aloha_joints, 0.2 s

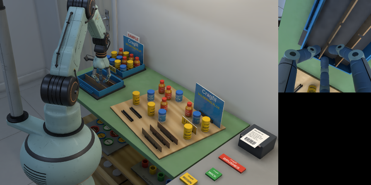R joints -17 42 97 3 40 35, 493 164 82, -5 4 -100, 93 -35 -6, 20, tips 0 -18 147, 15 9 147, -16 9 147. Torso joints 323. Base. Camera -823 -794 1064, 73 40 -55, 48 -88 0
[-0.293, 0.735, 1.693, 0.052, 0.690, 0.615, 0.14, 0.000, -0.018, 0.147, 0.015, 0.009, 0.147, -0.016, 0.009, 0.147, 0.323, 0.000, 0.000, 0.000]

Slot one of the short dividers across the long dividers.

[-0.219, 0.654, 1.832, 0.055, 0.643, 0.555, 0.14, 0.000, -0.019, 0.147, 0.015, 0.009, 0.147, -0.016, 0.009, 0.147, 0.323, 0.000, 0.000, 0.000]
